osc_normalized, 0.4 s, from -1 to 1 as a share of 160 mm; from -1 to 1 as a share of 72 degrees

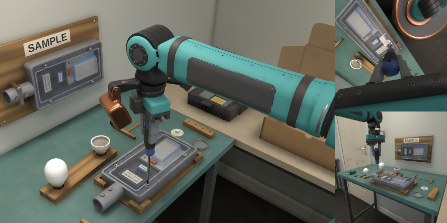R 360 137 217, 0 0 -100, -100 3 0, 31. Camera -263 468 751, 71 -43 -55, -49 -87 5

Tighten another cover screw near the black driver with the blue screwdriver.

[0.001, -0.001, -0.023, 0.002, -0.002, 0.597, 0.60]
